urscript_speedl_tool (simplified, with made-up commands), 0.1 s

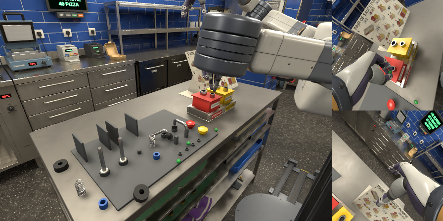R 136 -24 987, 0 100 0, -86 0 51, 96, tips 15 -12 123, 21 106 124, 4 106 125, -13 107 122, -28 104 102. L 210 260 739, 0 100 0, 4 0 -100, 4, tips 14 -35 124, 24 -56 126, 6 -53 125, -10 -42 56, -22 -42 51. Base. Camera 421, 0 45 89, 100 0 0

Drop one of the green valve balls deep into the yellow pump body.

right: speedl(in_tool([0.000, 0.000, 0.000, 0.00, 0.00, 0.00]), a=5)
right: rq_move(0)
right: set_thumb([0.000, 0.000, 0.000])
right: set_index([0.000, 0.000, 0.000])
right: set_middle([0.000, 0.000, 0.000])
right: set_ring([0.000, 0.000, 0.000])
right: set_little([0.000, 0.000, 0.000])
left: speedl(in_tool([0.089, -0.269, -0.035, -0.02, 0.00, 0.58]), a=5)
left: rq_move(255)
left: set_thumb([0.000, 0.000, 0.000])
left: set_index([0.000, 0.000, 0.000])
left: set_middle([0.000, 0.000, 0.000])
left: set_ring([0.000, 0.000, 0.000])
left: set_little([0.000, 0.000, 0.000])
set_base([0.000, 0.000, 0.00])
